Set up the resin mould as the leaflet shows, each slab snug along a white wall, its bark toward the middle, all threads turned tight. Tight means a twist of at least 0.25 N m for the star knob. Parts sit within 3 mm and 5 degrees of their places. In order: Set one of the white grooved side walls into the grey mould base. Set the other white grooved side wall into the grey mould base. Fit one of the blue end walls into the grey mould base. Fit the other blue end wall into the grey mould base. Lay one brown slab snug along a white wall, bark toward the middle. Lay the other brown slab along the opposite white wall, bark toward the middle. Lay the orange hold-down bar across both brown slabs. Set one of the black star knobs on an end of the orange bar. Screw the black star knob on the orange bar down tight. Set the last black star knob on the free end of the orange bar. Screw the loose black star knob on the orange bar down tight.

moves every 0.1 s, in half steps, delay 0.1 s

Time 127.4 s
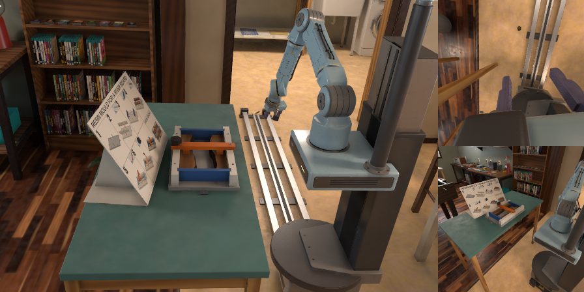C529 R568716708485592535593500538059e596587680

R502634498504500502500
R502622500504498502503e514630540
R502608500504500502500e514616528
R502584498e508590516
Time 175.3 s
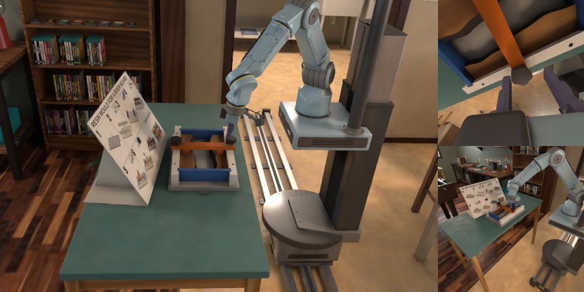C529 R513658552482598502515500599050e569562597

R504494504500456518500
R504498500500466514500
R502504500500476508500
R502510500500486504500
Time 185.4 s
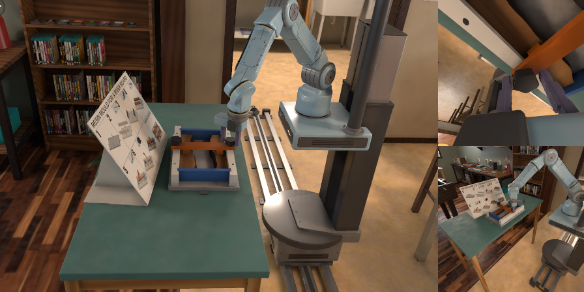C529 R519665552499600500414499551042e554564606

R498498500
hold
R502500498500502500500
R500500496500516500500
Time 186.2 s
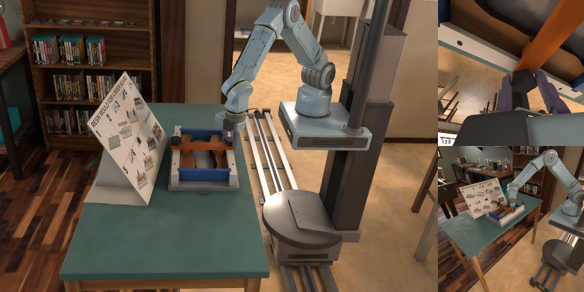C529 R518665552500600500435500576037e555565605

R492500492502576500500
R492500492502576500500
R492500492500574500500
R504500500500480500500
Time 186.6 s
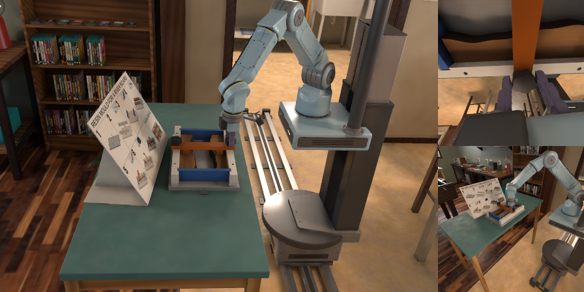C529 R515665551500600500483500598038e558566600

hold
hold
hold
hold
R500500498500508500500
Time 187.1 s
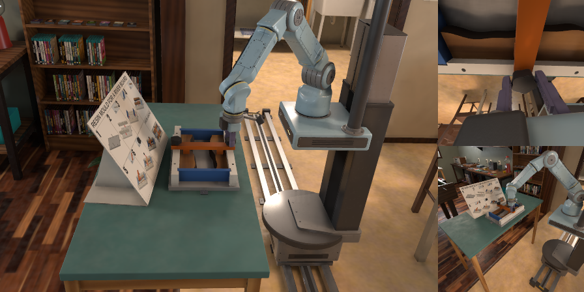C529 R516665551499600500469500595037e558566601

R498500498500520500500
R498500498500530500500
R498500498500530500500
R498500498500520500500
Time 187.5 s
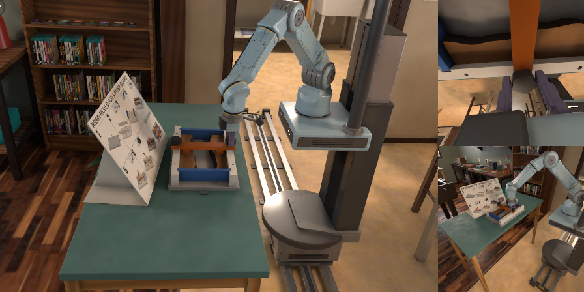C529 R515665551499600500482500598038e558566600

hold
hold
R502500498500506498512
hold
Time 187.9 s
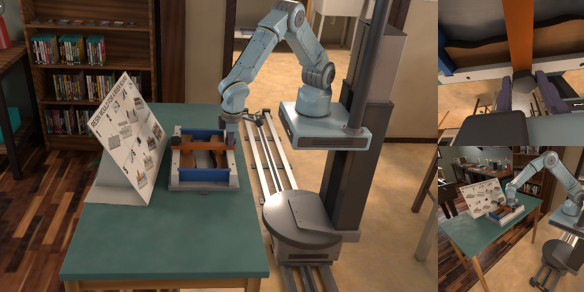C529 R515665551499600500486500599038e559566600

R502500498500504500500
hold
R500498502
R500484496
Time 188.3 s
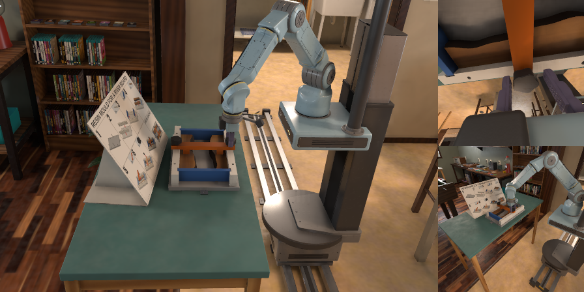C529 R515665551500600500488500599050e559566599

R500468492500500500505
R502460496
R500460508500502502506
R500466528498504504500
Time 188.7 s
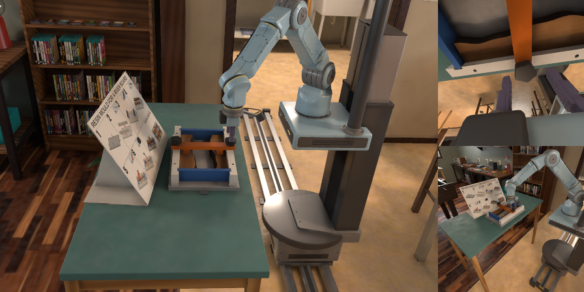C529 R515659550499600500488500599056e560564601

R500476550498506506500
R500480576500510510500
R499478596500514514500
R499476608500514516500
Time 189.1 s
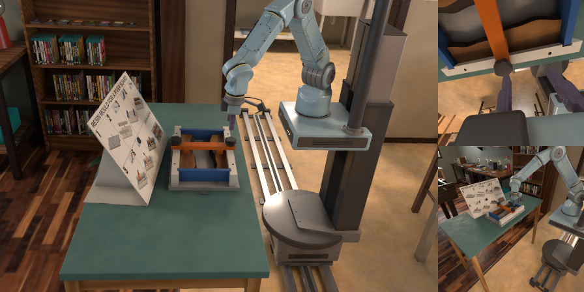C529 R515653563493600499494500600056e565556608

R499476612500514516500
R499476612500516516500
R499474614500516516503
R499476616502516516500
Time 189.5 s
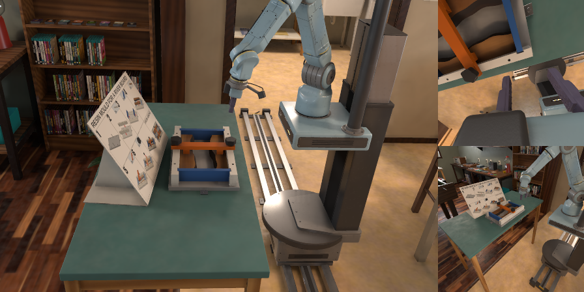C529 R515648587481598500506501600056e574545621

R499476612502514516500
R501478602502514514500
R501482586504512512500
R500486562504508510500
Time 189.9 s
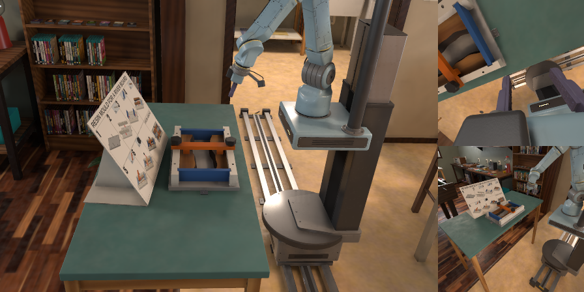C529 R515643608471596503515502599059e582538633

R500490542502506506500
R498496522
hold
R500500500
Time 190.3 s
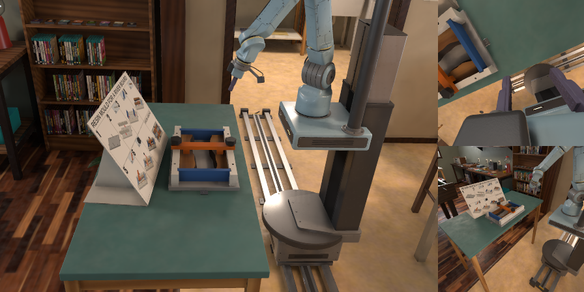C529 R515641618467594505520501598059e586536638

hold
hold
hold
hold
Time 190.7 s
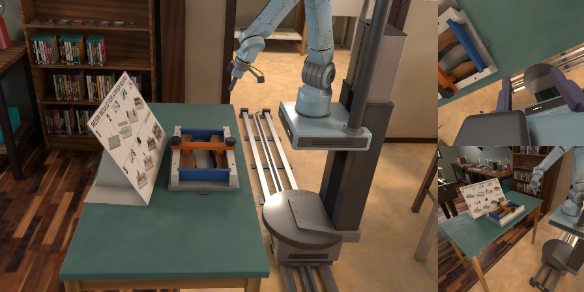C529 R515641618467594505520501598059e586536638

hold
hold
hold
hold
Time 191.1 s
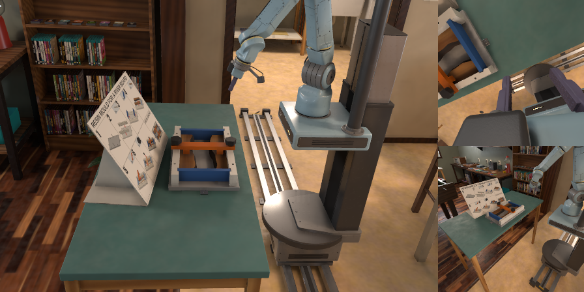C529 R515641618467594506520501598059e586536638

done
